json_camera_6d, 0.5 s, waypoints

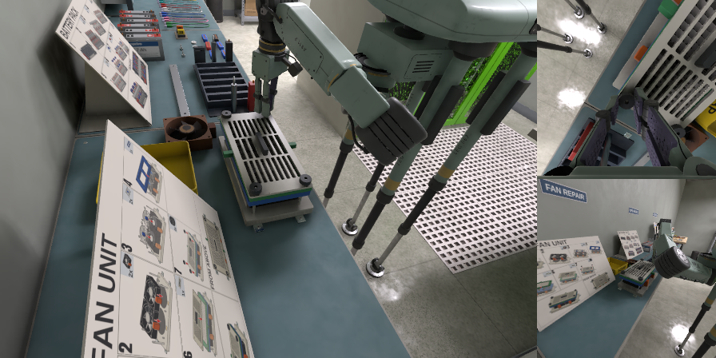R -6 -198 769, -10 71 70, -61 51 -61, 23. Base. Camera 513, 9 -71 -70
{"arm": {"position": [-0.006, -0.198, 0.769], "rotation": [0.787, 0.483, -0.383, -0.609, 0.511, -0.607], "gripper": 0.023}, "base": [0.000, 0.000, 0.000]}

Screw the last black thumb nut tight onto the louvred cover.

{"arm": {"position": [-0.007, -0.198, 0.769], "rotation": [0.942, -0.163, 0.292, 0.321, 0.686, -0.653], "gripper": 0.034}, "base": [-0.001, 0.000, 0.000]}
